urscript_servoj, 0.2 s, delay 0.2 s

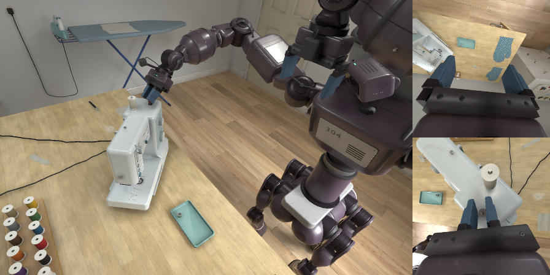R joints 78 117 -64 98 -59 31 -16, 680 -575 317, 71 14 -69, 21 -98 2, 19. L joints 155 41 -77 85 -49 103 -96, 525 -72 578, 0 0 -100, 0 100 0, 94. Torso joints 132. Camera 997 145 786, -51 -57 -65, -79 60 9
servoj([1.3542, 2.0379, -1.1233, 1.7142, -1.0261, 0.5449, -0.2853]) # right
rq_move(203) # right
servoj([2.7085, 0.7200, -1.3394, 1.4873, -0.8591, 1.8004, -1.6733]) # left
rq_move(0) # left
set_torso([0.132])

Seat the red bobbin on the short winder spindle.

servoj([1.3405, 2.0310, -1.1352, 1.7179, -1.0248, 0.5174, -0.2918]) # right
rq_move(221) # right
